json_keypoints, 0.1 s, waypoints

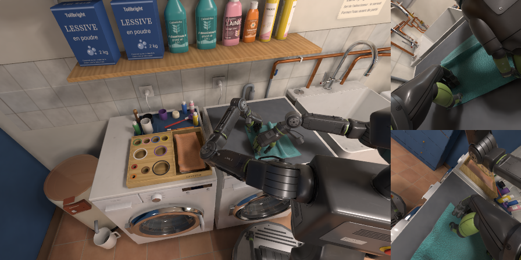R 353 209 21, 0 0 -100, -40 92 0, 18, tips 15 32 124, 21 64 125, 4 65 125, -13 65 122, -28 68 110. L 502 262 20, 0 -1 -100, -39 92 -1, 20, tips 15 -30 124, 21 -65 125, 4 -64 125, -12 -66 122, -28 -67 109. Base. Camera -276 375 788, 67 20 -72, 24 -97 -5
{"right": {"points": [352.7, 208.3, 140.8, 360.7, 191.4, 20.8, 345.6, 226.3, 20.9], "thumb": [15.1, 31.8, 123.5], "index": [20.8, 64.3, 125.1], "middle": [4.0, 65.3, 125.0], "ring": [-12.6, 65.4, 121.7], "little": [-27.7, 67.5, 109.6]}, "left": {"points": [501.5, 262.2, 140.5, 494.0, 280.0, 20.4, 509.6, 243.3, 20.6], "thumb": [14.8, -29.6, 123.9], "index": [20.7, -64.6, 125.0], "middle": [4.3, -64.4, 124.6], "ring": [-12.5, -65.6, 121.8], "little": [-27.9, -67.3, 109.5]}, "base": [0.0, 0.0, 0.000]}

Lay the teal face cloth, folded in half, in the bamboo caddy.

{"right": {"points": [350.0, 213.7, 139.7, 358.0, 196.2, 19.7, 343.0, 232.0, 19.8], "thumb": [15.7, 33.0, 123.6], "index": [20.9, 67.6, 126.2], "middle": [4.0, 67.0, 126.0], "ring": [-12.7, 66.9, 121.7], "little": [-27.6, 68.0, 109.6]}, "left": {"points": [498.3, 269.6, 138.7, 490.6, 287.5, 18.6, 506.4, 249.5, 18.9], "thumb": [14.7, -26.8, 124.5], "index": [20.3, -63.3, 124.9], "middle": [4.4, -63.8, 125.0], "ring": [-12.5, -63.6, 121.8], "little": [-27.8, -65.7, 109.5]}, "base": [-0.1, 0.2, 0.000]}
